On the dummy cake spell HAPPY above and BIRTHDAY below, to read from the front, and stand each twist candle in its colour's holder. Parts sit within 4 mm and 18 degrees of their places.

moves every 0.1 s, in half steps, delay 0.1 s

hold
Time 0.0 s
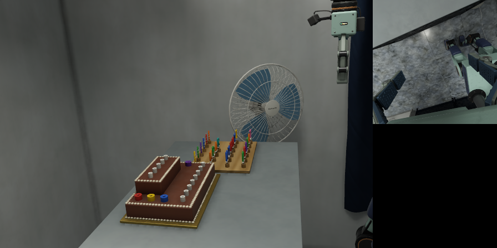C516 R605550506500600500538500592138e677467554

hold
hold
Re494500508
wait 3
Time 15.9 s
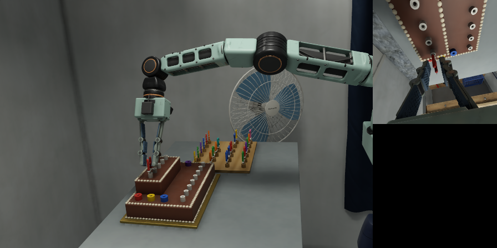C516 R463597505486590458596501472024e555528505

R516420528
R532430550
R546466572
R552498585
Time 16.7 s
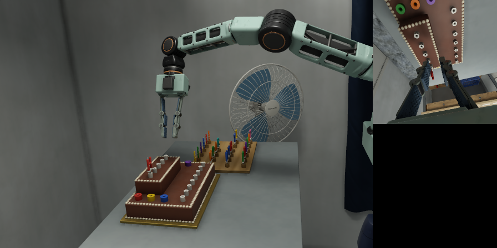C516 R480586532487590458596501472024e562514511

R554530587e508500537
R554528587e508502539
R554528587e507508543
R554528589e505514548
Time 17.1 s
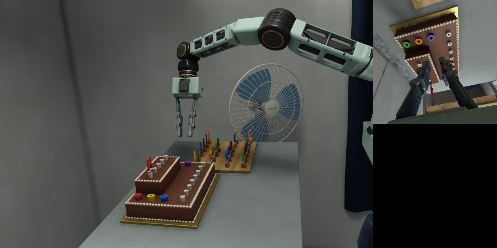C516 R492593551487590458596501473024e564513520

R554528587
R554528589
R554528587500500498500
R554528589
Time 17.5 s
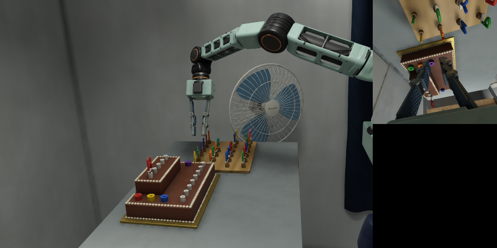C516 R504599570488590458596501473024e566516530

R554530587
R549528577
R543528568
R530526552
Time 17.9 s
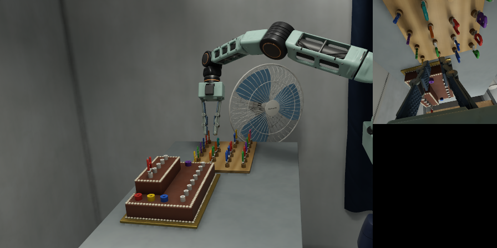C516 R516605588488590458596500473024e570523544

R519526533
R508520515
hold
R500500500
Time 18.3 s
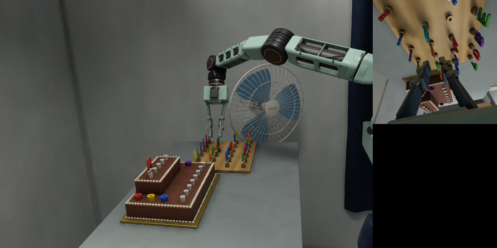C516 R519610595488590458596500473024e572528550

hold
R500500500
R500520500e493514497
R500550500
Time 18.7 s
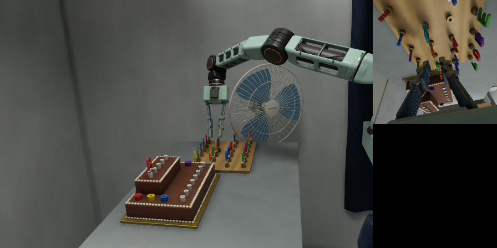C516 R519611595488590458596500473024e572529550

R500558500
R500544500
R500524500
R500514500
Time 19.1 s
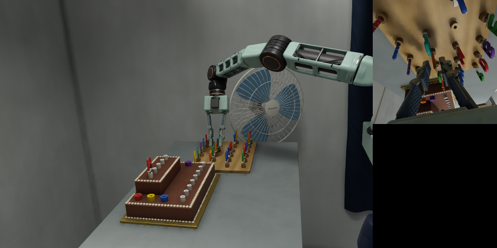C516 R519621594488590458596500473024e571534551

R500506500
R500502500
hold
R500500500500500500476
hold
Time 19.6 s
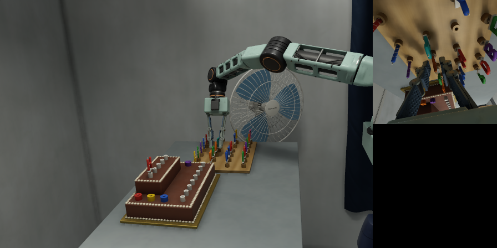C516 R519621594488590458596500473024e571534551

hold
hold
hold
hold
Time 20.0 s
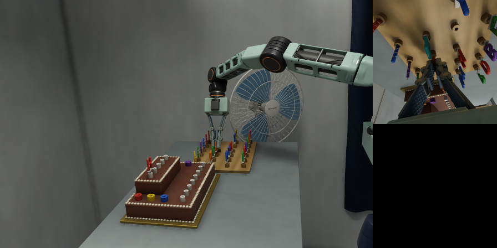C516 R519622594488590458596500473006e571534551

R500496500
R500478500
R498456498
R494432489
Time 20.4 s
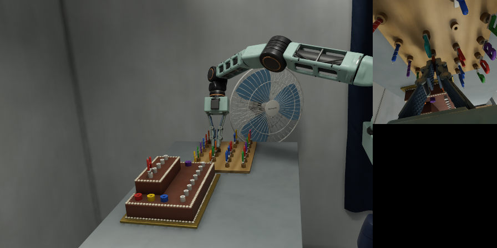C516 R519618595488590458596500473006e571532550

R486420476
R471422454
R458440436e482464450
R447460421
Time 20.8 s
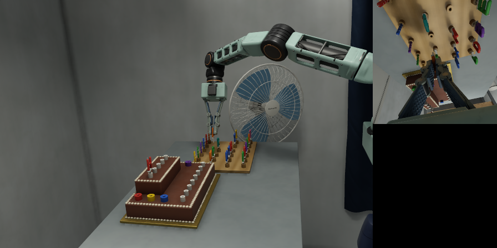C516 R516604589488590459596500472006e571523546

R444476414
R442484412
R442488414
R442488412
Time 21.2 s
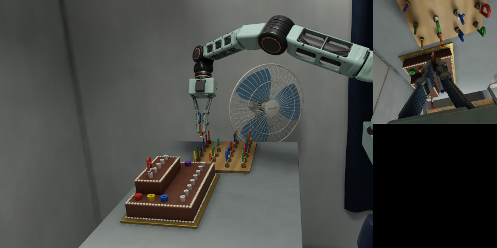C516 R504597571488590459596500473006e567518533

R442490412
R444490414e482500452
R444488412
R442488414
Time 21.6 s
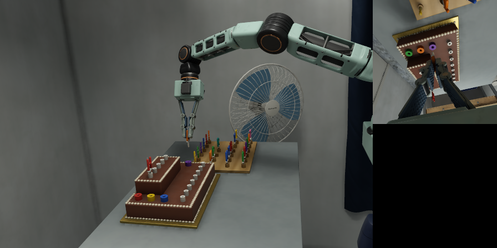C516 R491595552488590458596500473006e563516522

R442488414
R444490416
R444490414
R447490419
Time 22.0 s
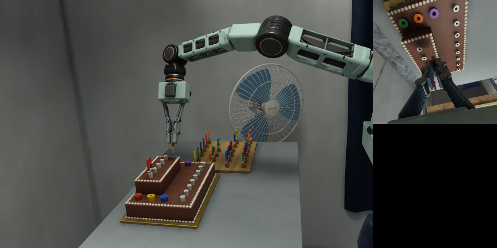C516 R477592531488590459596500473006e559520513

R452494427
R460500441498502502500
R469508454
R482516475
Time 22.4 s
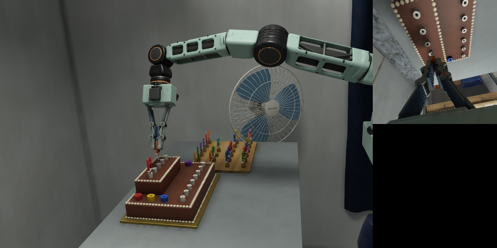C516 R468591517488590459596500472006e557524511

R493520491
R498512500
hold
hold
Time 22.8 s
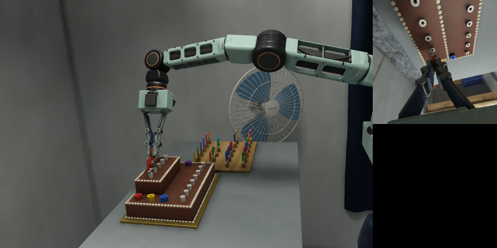C516 R466595514487590458596500472006e556527511

hold
R500502500
R500506500
R500508500
R500510500
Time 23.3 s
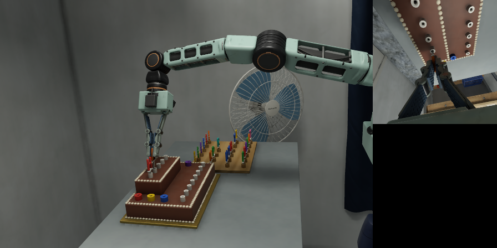C516 R466595514487590458596501472006e556527510

R500512500
R500512500
R500512500
R500514500502500498500
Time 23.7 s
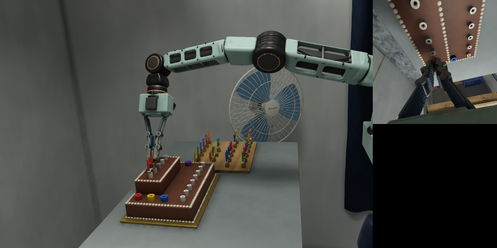C516 R466597514487590458596501472006e556528510

R500514498
R500514500
R500512500
hold
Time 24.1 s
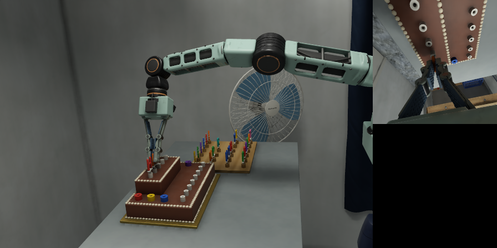C516 R466600514488590459596500472006e556529510

hold
R498502500500500500500
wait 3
R500500500
hold
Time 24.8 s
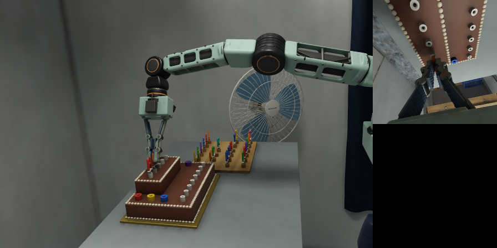C516 R466600514488590458596500472006e556529510

hold
hold
R500500500500500500518
hold
hold
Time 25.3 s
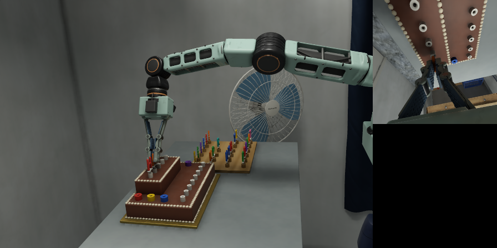C516 R466600514488590458596500472006e556529510

hold
hold
R500484500
R500462500
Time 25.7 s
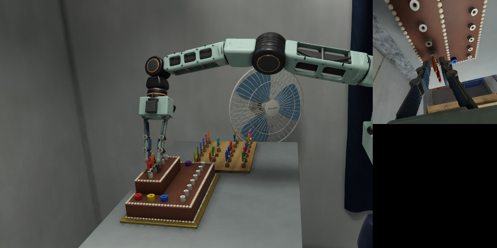C516 R466599514488590458596500472024e556529510

R509438507
R525422516502500498500
R547438531506498497500
R572468543508498499500
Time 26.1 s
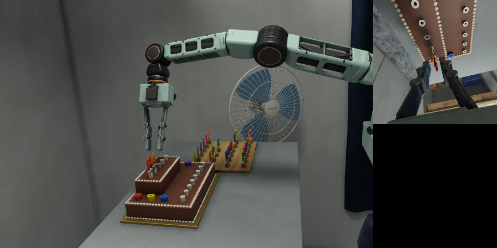C516 R468588515488590459596500472024e558523511

R585502549508500497500
R587518553510500496500
R581530554510500496500e527456476
R583534554509500495500
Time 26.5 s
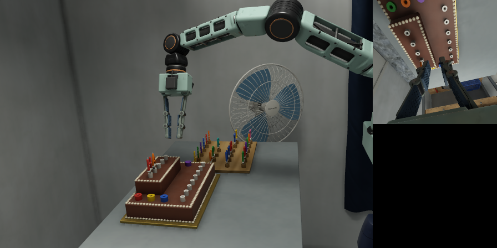C516 R485585526489593464596501472024e566505504

R583534552509500495500
R583532552510498496500
R583532552510498496500
R581532552510500496500
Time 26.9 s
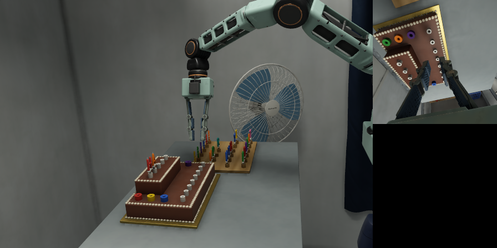C516 R503593537491595470596501472024e571497502

R583534554509500495500
R581532552509500495500
R583532554510500496500e510490502
R581532554510500496500e509492505
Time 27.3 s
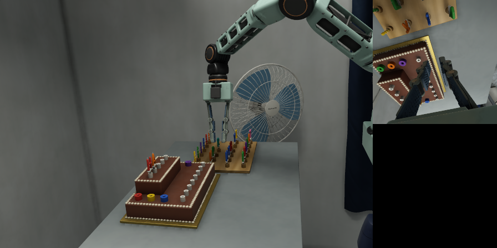C516 R521600548493597476596500473024e575493503

R572530545510500496500
R561530539508500497500
R543530528
R527528518504500497500
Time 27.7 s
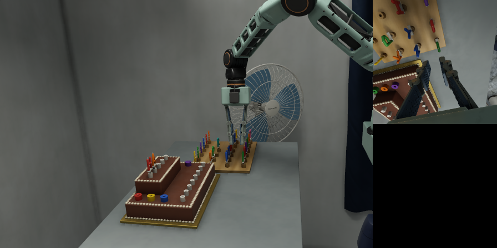C516 R537606558495598482596500473024e577491506

R513518508
hold
hold
hold
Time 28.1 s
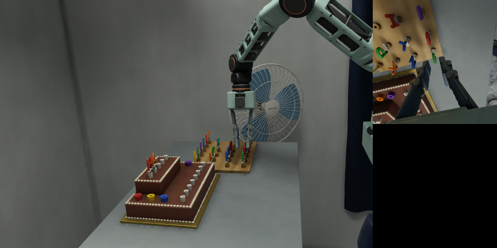C516 R541610561496599484596500473024e577492507

hold
R500526500
R500550502
R500552502
R500536502
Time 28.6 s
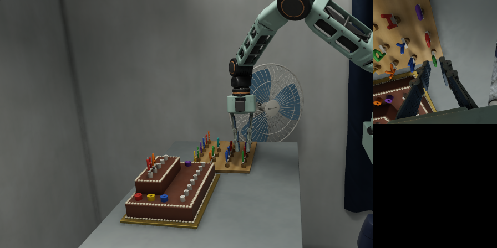C516 R541617561496599484596499473024e573496509

R500520498
R500508500
R500504500
hold
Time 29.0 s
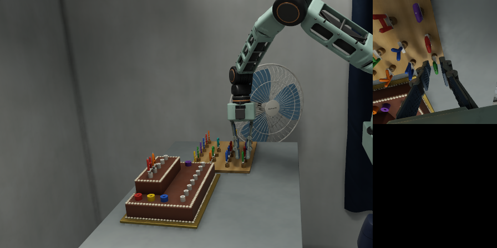C516 R541621561496599484596499473024e572497510

hold
R500498500500500500476
hold
hold
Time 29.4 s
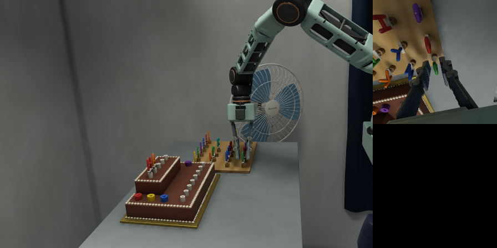C516 R541621561496599484596500473020e572497510

hold
hold
hold
R500498500
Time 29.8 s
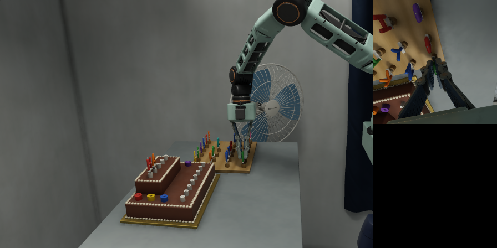C516 R541621561496599484596500473006e572497510

R500480500
R495460497
R471448484e510484474
R442450467e501494465
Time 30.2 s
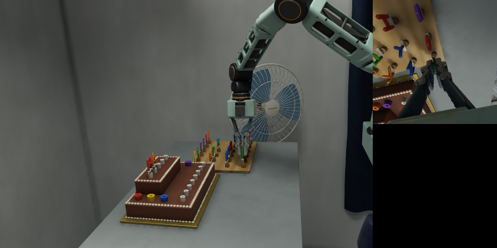C516 R540615560496599484596500472006e575494507

R420460456500500500500e492504465
R412468453e487512470
R407472450e486516474
R407472450e484520478
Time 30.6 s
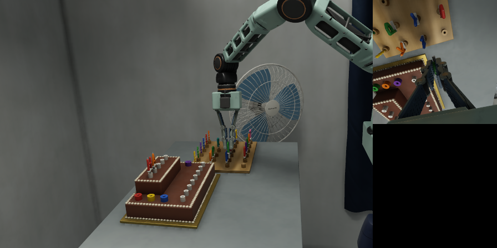C516 R525607552496599484596500472006e573495501

R409472449e483522480
R409472451501500504500e481524483
R409474449
R407474450
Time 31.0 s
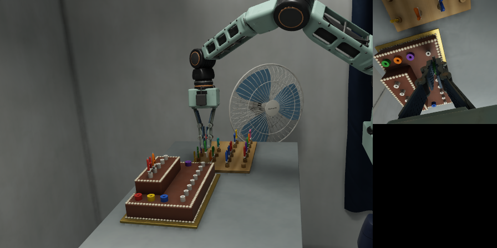C516 R503600540495599485596501473006e568502496

R407472450
R409472451
R416474456
R421478460499500504500
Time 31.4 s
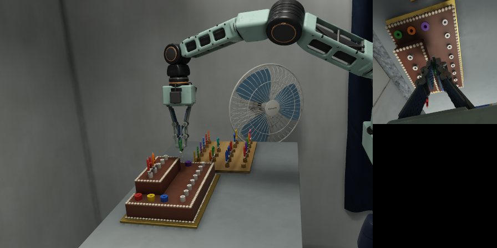C516 R483594529495599485596501472006e561513498

R432486464
R447496472
R467508483
R485518492
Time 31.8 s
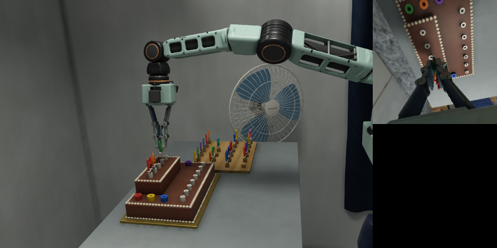C516 R470592523494599485596502472006e557522503

R496514499
hold
hold
hold
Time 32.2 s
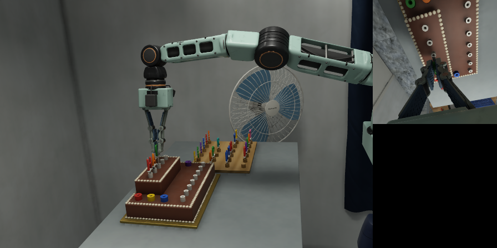C516 R468595522493599484596502472006e556525504

R498502500
R498504500
R500508502
R500510502
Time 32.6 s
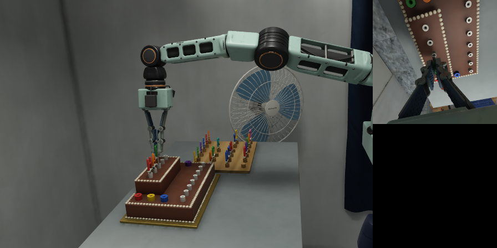C516 R468595522493599484596502472006e556525504

R500510500
R500510498
R500512500
R500514500
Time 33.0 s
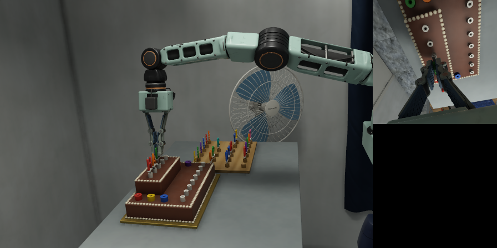C516 R468597522493599484596503472006e556526503

R500514500
R500514500
R500514500
hold
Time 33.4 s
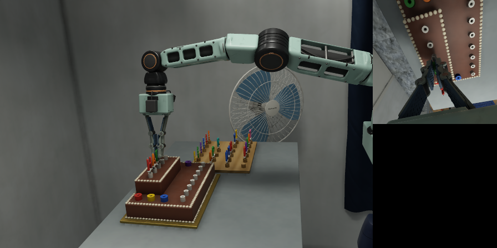C516 R468599522493599484596503472006e556526503

hold
R498500500
hold
hold
hold
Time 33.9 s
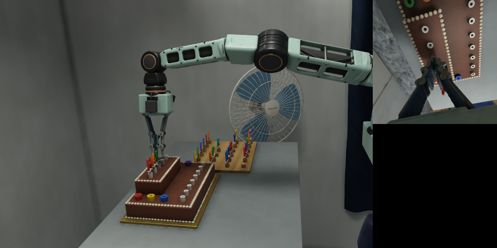C516 R468599522493599484596502472006e556527504

R500502500500500502518
hold
R500500500
hold
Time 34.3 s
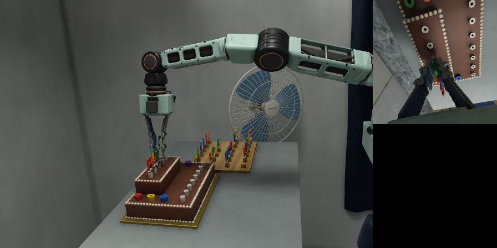C516 R468599522493598484596503472016e556526503

hold
hold
R500492500
R500472500
R505448505
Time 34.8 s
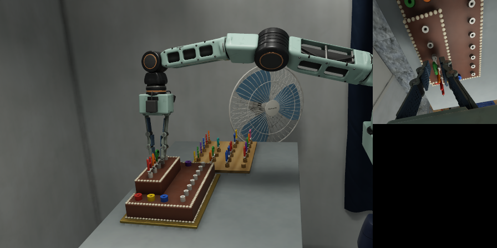C516 R468598522493598484596503472024e556525503

R515428518
R530430534500500498500
R545460556
R556494574
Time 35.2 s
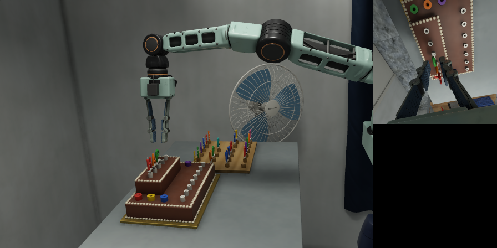C516 R471585526493599484596503472024e558519505

R561520578
R560532576500500498500
R558536574e510486513
R558536576e506490515
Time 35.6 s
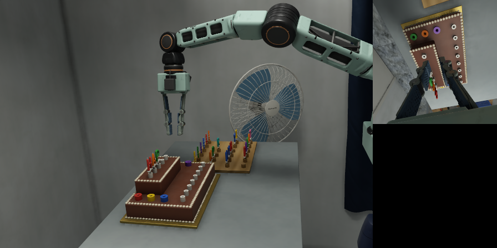C516 R486588544493598484596502472024e564509508

R560536576
R560536576
R560538576500500498500
R558538576
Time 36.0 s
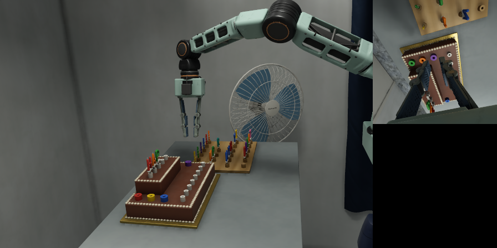C516 R497595558494598484596502472024e565508512

R558538574
R553534569502500498500
R548534561
R535532545e498516525
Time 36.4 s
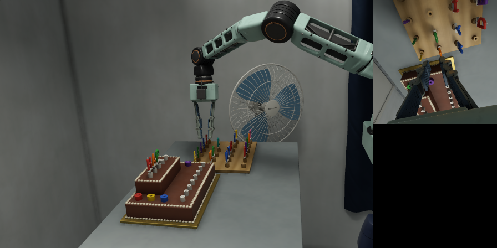C516 R510604574495598483596500473024e567509520

R523530529e496516515
R513522516e495512509
R505510505
hold
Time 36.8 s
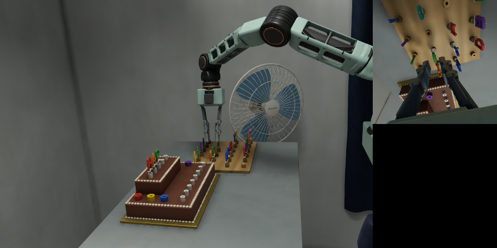C516 R516610582495599484596500473024e566512525

hold
hold
R498528498
R498552498
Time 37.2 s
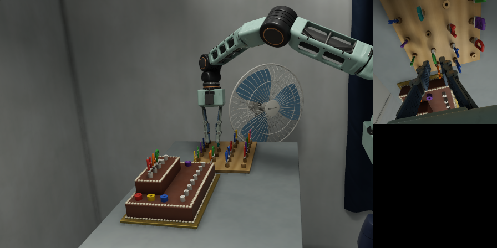C516 R516610582495599484596500473024e566513525

R498552500
R500536500
R502520500
R500510500
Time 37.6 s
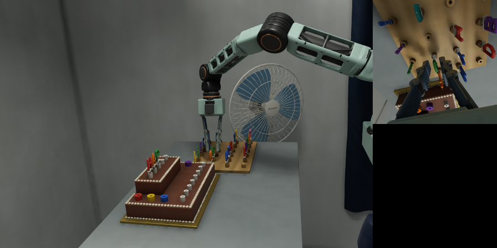C516 R516620581496599484596500473024e564516526

hold
hold
R500500500500500500476
hold
